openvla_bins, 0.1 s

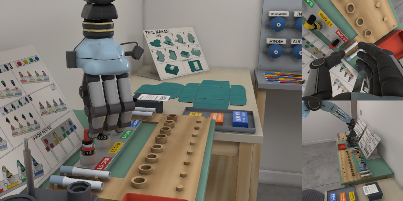R -104 44 731, -2 95 30, 54 26 -80, 35, tips 0 -35 176, 30 23 178, 0 24 178, -30 23 178. Camera 375, 0 -96 -28

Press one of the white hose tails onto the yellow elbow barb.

127 128 127 130 137 131 45 128 128 128 128 128 128 128 130 128 128 129 129
